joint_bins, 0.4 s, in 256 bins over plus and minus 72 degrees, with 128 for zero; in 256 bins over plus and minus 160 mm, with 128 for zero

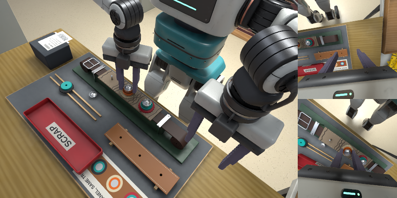R joints 103 14 -96 98 -78 85 -122, 401 1 104, 0 0 -100, -43 90 0, 35. L joints 107 54 -86 93 101 -106 38, 471 310 202, 0 0 -100, 3 100 0, 78. Torso joints 350. Base. Camera 703 304 602, -50 -35 -79, -65 76 7

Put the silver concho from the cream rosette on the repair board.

134 127 122 128 133 123 212 70 128 128 128 128 128 128 128 155 127 128 128 128
